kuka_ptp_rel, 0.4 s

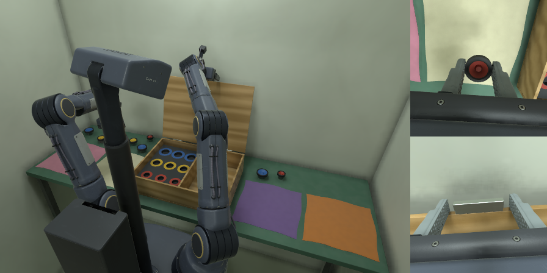R joints -43 46 -12 40 -43 55 39, 685 39 420, 87 0 -49, 0 -100 0, 86. L joints 1 7 -17 94 -16 68 -14, 413 388 166, 9 0 -100, 1 -100 0, 37. Torso joints 392. Base. Camera -417 -340 846, 79 28 -54, 34 -94 0

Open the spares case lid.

R: PTP_REL {A1 -2.37, A2 -3.15, A3 -0.80, A4 3.83, A5 -0.86, A6 0.63, A7 1.49}
L: GRIP(31.2)
